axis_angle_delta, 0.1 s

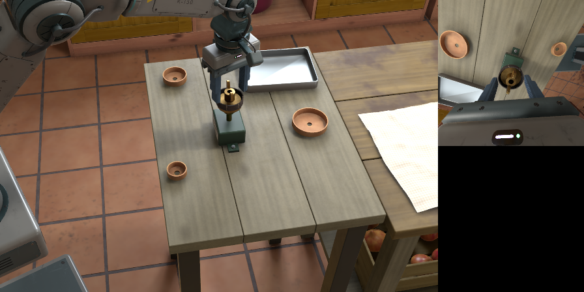R 627 -87 126, -1 0 -100, -100 -4 1, 58. Camera 126 -851 934, 36 58 -73, 85 -52 1

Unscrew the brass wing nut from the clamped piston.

position: 0.0 0.0 0.0; gripper: 1.8
